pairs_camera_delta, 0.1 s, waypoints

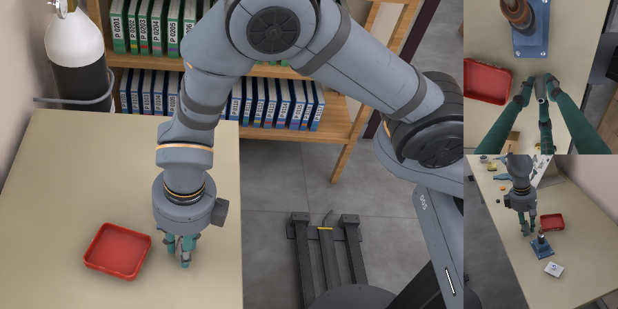R -92 180 840, -9 64 76, 71 -49 50, 30. Camera 781, 10 -65 -76

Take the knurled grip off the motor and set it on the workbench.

position x=+0 y=+0 z=+0 rotation rx=-0.5 ry=-0.1 rz=-0.4 grip=+11
